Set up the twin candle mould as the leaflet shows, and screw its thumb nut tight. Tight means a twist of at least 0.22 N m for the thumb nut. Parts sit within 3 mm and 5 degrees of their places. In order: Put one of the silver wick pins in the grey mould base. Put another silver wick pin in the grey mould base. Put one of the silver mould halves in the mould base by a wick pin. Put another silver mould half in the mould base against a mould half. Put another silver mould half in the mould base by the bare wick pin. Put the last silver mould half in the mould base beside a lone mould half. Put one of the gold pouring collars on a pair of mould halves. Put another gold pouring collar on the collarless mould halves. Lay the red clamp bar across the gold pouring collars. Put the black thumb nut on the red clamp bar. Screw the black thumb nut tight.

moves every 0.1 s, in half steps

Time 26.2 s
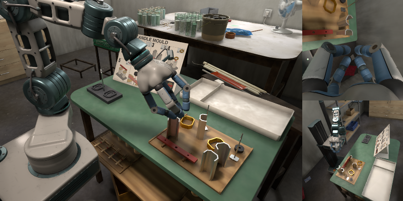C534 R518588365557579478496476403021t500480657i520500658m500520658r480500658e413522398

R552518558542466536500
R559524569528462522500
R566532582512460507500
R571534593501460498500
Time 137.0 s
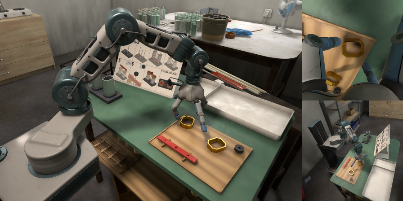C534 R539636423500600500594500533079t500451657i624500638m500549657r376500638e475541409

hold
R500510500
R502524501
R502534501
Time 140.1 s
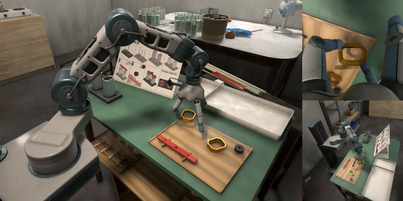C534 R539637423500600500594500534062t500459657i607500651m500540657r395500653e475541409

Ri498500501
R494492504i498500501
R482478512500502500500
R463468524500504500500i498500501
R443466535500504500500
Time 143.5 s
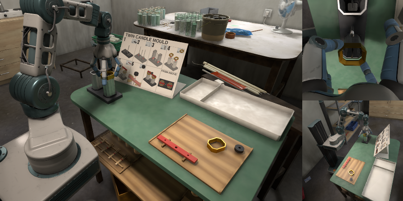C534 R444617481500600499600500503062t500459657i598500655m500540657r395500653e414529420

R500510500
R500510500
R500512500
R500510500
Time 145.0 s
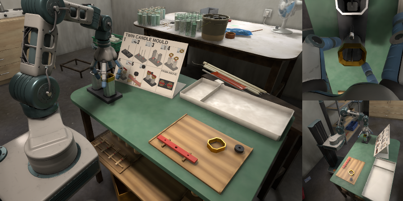C534 R443620481500600499600500502077t500452657i613500646m500548658r383500644e414529421

Rr493500494
hold
Ri504500497
Ri504500497
hold
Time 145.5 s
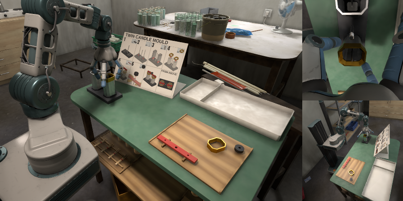C534 R443620481500600499600500502077t500452657i623500639m500548658r376500638e414529421

R503486497
R507466494t500499500m500501500
R526458478503500499500
R551464458505502498500e499488465
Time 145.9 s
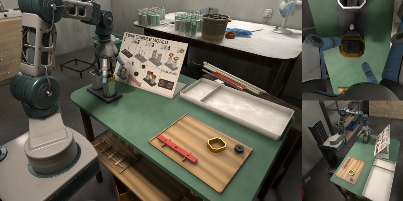C534 R447613478500600501600500502078t500451657i624500638m500548658r376500638e414528418

R578482439513506494500
R591496424523508492500
R597506418529510486500
R597510418533510483500
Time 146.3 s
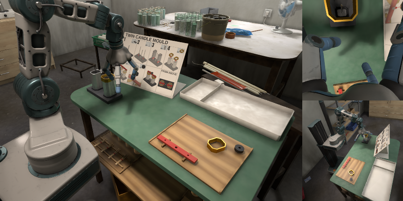C534 R467613463508598518600493496078t500451657i624500638m500549658r376500638e413524406

R595514419532510478500
R595514419527512476500
R596514420519514480500
R598514421509514482500
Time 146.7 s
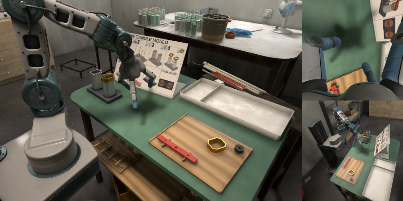C534 R488616447525591534597480485078t500451657i624500638m500549658r376500638e413523399

R601514420501514486500
R601514420496514490500
R601514420494516493500
R600512422494516493500
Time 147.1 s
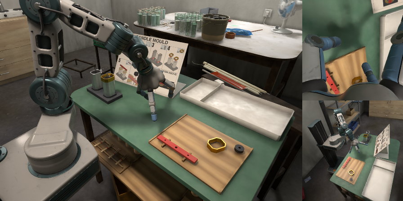C534 R509619430534590528593472475078t500451657i624500638m500549658r376500638e425523400

R600512422493516495500e571516494
R600512422489514500500
R600514422485514511500
R604512423481512520500
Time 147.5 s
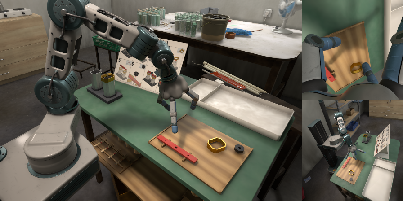C534 R531621413532593517591474469078t500451657i624500638m500549658r376500638e443527399

R603514425480512529500
R601512426482512534500
R599518425484510535500
R598524427487508532500
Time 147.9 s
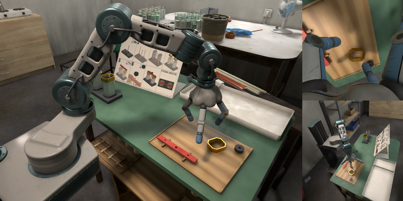C534 R551625396509600503593493464079t500451657i624500638m500549658r376500638e473536397

R580534439493506523500
R559544455497506514500
R532544474
R513538490
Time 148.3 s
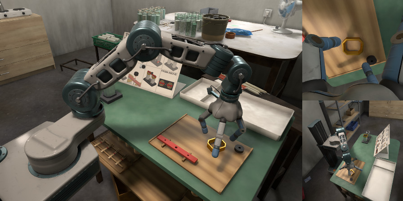C534 R562634388499600500592501461079t500451657i624500638m500549658r376500638e493546391

R502522501499500497500
R499508502
hold
hold
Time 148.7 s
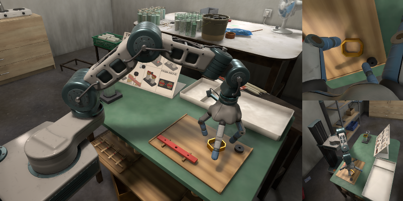C534 R562636388500600500592500461079t500451657i624500638m500549658r376500638e494547392

R500512500
R500524500
R501534498
R499536497
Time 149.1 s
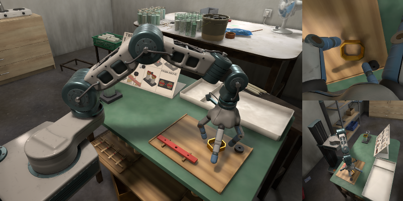C534 R562641388500600500592500461079t500451657i624500638m500549658r376500638e495549392

R500530500
R499522502e503518503
R500512500e499510502
hold
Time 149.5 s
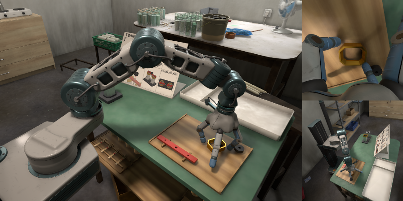C534 R562645388500600500592500461079t500451657i624500638m500549658r376500638e496552392

hold
Rt500505500m500495500
hold
Rt500505500m500495500
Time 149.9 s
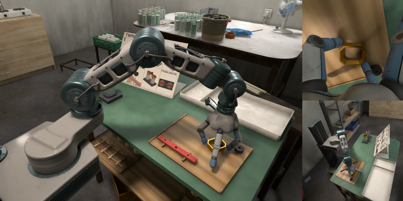C534 R562645388500600500592500461071t500455657i624500638m500545658r376500638e496551392

Rt500505500m500495500
Rt500505500m500495500
Rt500505500m500495500
Rt500501500m500498500
Rt500504499i499500501m500493498r501500501
Rt500507498i495500504m500488497r505500504
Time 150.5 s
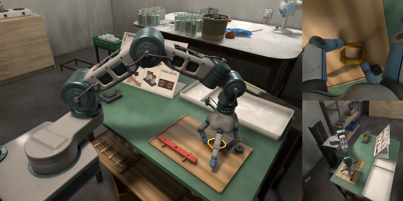C534 R562645388500600500592500461063t500459658i624500639m500541658r377500639e496551392

Rt500508497i493500506m500487496r507500506
R500498500t500509497i493500506m500486496r507500506
R500490500t500509498i493500505r507500505
R500478500i493500505r507500505
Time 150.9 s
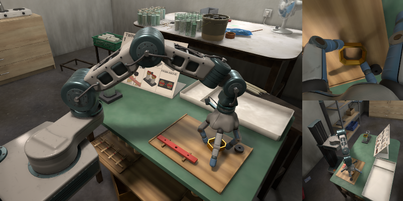C534 R562644388500600500592500461062t500460657i615500646m500541658r385500646e495551392

R500468500i493500505r507500505
R500462500i493500505r507500505
R500466500i493500505r507500505
R500474500i493500504r506500504
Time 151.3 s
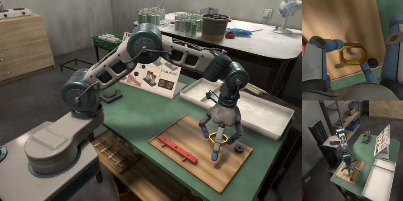C534 R562637388500600500592500461062t500460657i607500651m500541658r393500652e494548392

R500486500
Ri498500501r501500500
Ri497500502
hold
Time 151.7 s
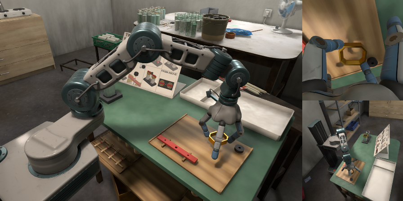C534 R562636388500600500592500461062t500460657i603500654m500541658r396500653e494548392

Rr503500502
R493492506i500500499r505500502
R481480514500498500500
R465474529
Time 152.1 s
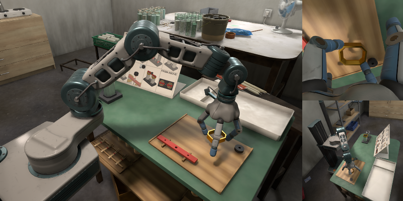C534 R559634390500600500592500462062t500460657i601500654m500541658r400500655e492546393

R445472545500496500500i496500502r503500501
R429474558500496500500
R417474568499494502500
R408474573499494502500
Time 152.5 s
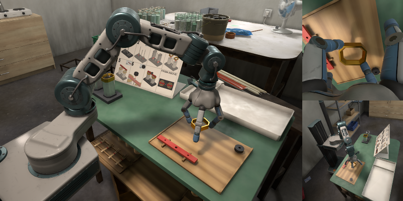C534 R544628403500600500594500465062t500460657i598500656m500541658r402500655e478539399

R408474575499492502500
R408474575500492500500
R408476575499492502500
R408476575499492502500e419480526
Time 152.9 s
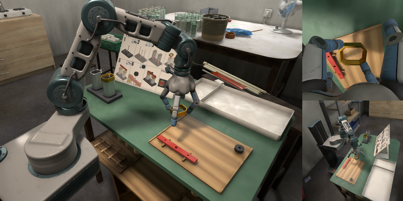C534 R524623419501600500595499470062t500460657i597500656m500541658r402500655e460532405

R408476575499492502500e418486523
R408474575501492503500
R408474575501490503500
R409476576500490500500
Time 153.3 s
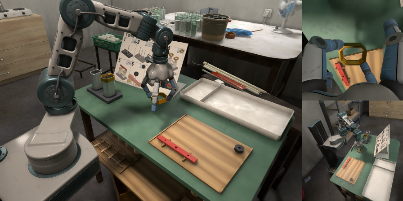C534 R505618434500600500597500476062t500460657i597500656m500541658r402500655e443529409

R408476575500490500500
R406474574499490502500
R408474573499490502500
R409476576500490500500
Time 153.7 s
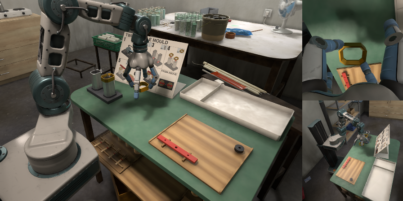C534 R485613450501600499599499483062t500460657i597500656m500541658r402500655e430526411

R408476575502490501500
R408476575501492503500
R410476574501492503500
R409476576500490500500
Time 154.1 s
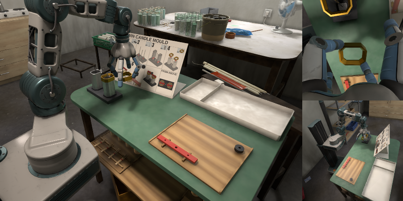C534 R465608466500600500599500490062t500460657i597500656m500541658r402500655e421526413

R408476575500490500500
R408474575502490501500
R410476574502492501500e472512528
R408476575500492500500e473516535
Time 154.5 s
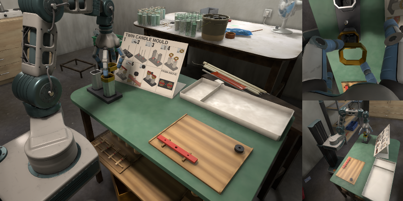C534 R446603482500600500600500496062t500460657i597500656m500541658r402500655e414527417

R406480574500492500500e476518540
R413494573502494501500
R417514568501494503500
R433536555501494503500
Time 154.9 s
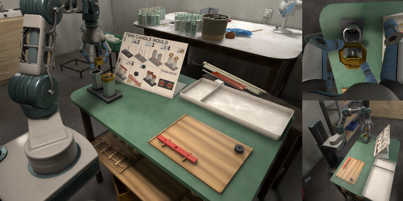C534 R427604497500600499600500501062t500460657i597500656m500541658r402500655e410532427

R461556534502496501500
R486558514
R499544502502498501500
R503526499
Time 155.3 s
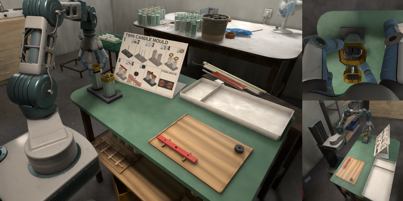C534 R423614500500600500600500503062t500460657i597500656m500541658r402500655e408535431

hold
R501502498
hold
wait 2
R500502500
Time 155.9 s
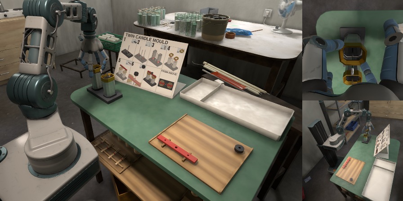C534 R423615500500600500600500503062t500460657i597500656m500541658r402500655e408535431

R500508500
R500512500
R500512500
R501510498
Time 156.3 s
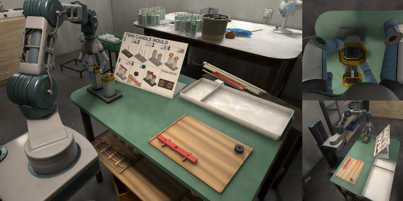C534 R423618500500600500600500503062t500460657i597500656m500541658r402500655e408535432

R501510498
R500508500
R500504500
hold
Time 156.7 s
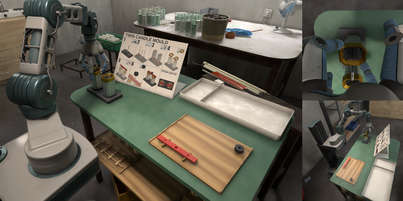C534 R423619500500600500600500503063t500459657i597500656m500541658r402500655e408535432

hold
R500502500t500505499m500491498
Rt500501500m500498500
Rt500498500m500502500
Rt500496500m500504500
Rt500494500i503500498m500506500r497500498
Rt500494500i515500492m500506500r485500492
Ri520500488m500504500r482500489
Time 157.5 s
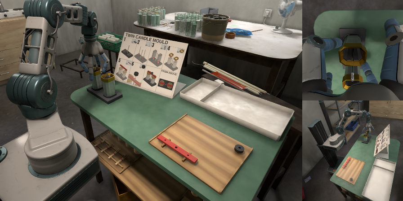C534 R423620500500600500600500503074t500453657i602500654m500547658r398500653e408535432

Rt500499500i519500487r485500491
Ri513500490r487500490
Ri506500494r490500492
Ri505500496
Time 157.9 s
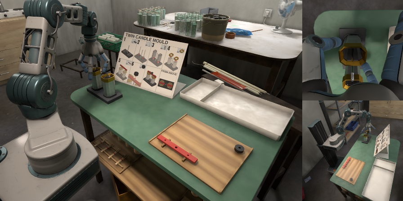C534 R423620500500600500600500503077t500452657i621500641m500548658r380500641e408535432

Ri503500497r496500497
hold
hold
R501486498
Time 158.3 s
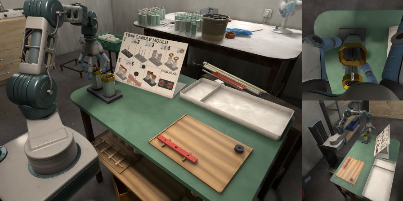C534 R423620500500600500600500503077t500452657i624500638m500548658r376500638e408535432

R501466498t500502500m500497500
R512448486503498499500t500512500m500488500
R529442466504496500500t500512500m500487500
R550454440512492498500t500512500m500487500
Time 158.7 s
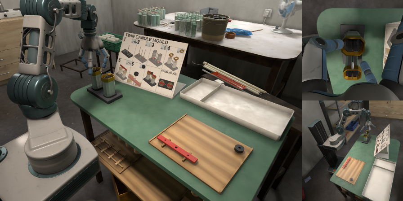C534 R426610497500600502600500504059t500462658i624500638m500540658r376500638e409532427

R568478417521488496500t500512500m500487500
R575498405528486494500t500503499m500495498
R575510403532486491500t500502500m500498500
R577516404531486487500t500502499m500497499
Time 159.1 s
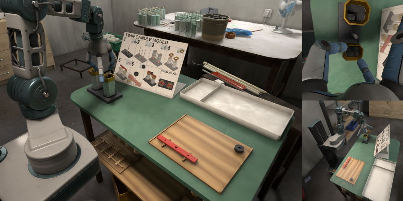C534 R441608479503598522599493513042t500469657i624500638m500530657r376500638e406524404

R575518403527486481500t500506499i499500501m500492498r501500501
R573518402520484478500t500501500m500499500
R575518405513484477500t500500501i500500499m500499500r500500499
R578518406502486479500i501500499m500502501r499500499
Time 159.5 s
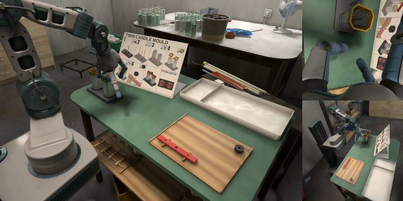C534 R458612459514591539594476522036t500472657i623500639m500527656r377500639e399523392

R578518406493486480500t500501500i500500499m500498500r500500499
R578518406486486481500t500501500i501500499m500501501r499500499e516494515
R578516406483486483500t500503499i500500501m500498499r500500501e527494517
R575516405483484483500t500501500i501500500m500500501r499500500
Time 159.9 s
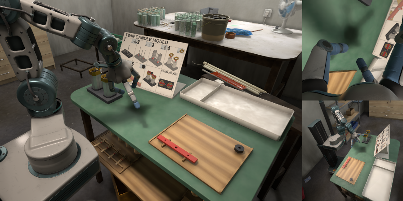C534 R474615439522591535587465534034t500473657i624500638m500527657r376500638e401522395

R580518407481484484500t500502499i499500501m500497499r500500501
R579518409477486489500t500499501i499500500m500500501
R578516408474486496500i500500499
R579516409471486503500i501500499
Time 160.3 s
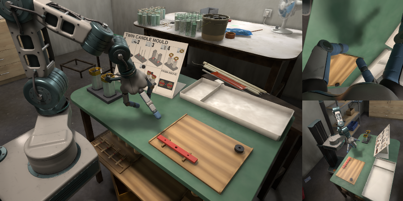C534 R491619419527593524579465550033t500473658i623500638m500526657r376500638e412522398

R581516410470486512500i501500500m500501500
R579516409471484519500i500500501
R579516409476484523500
R581522412480486522500
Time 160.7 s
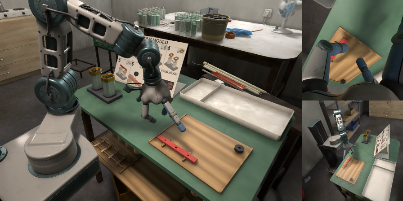C534 R508622400513599508575485564034t500473658i624500638m500527657r376500638e436524398

R577528415486488520500
R560538429490490515500
R544546449494492509500i500500499
R524544473497496503500
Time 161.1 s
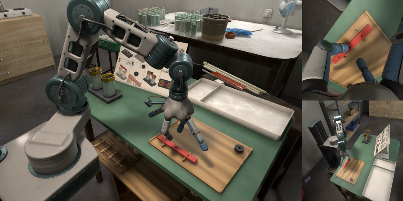C534 R521630384500600501571499571035t500473658i624500639m500527657r376500638e458530394

R508536490
R501522498
R498510499500500500500
R500502500
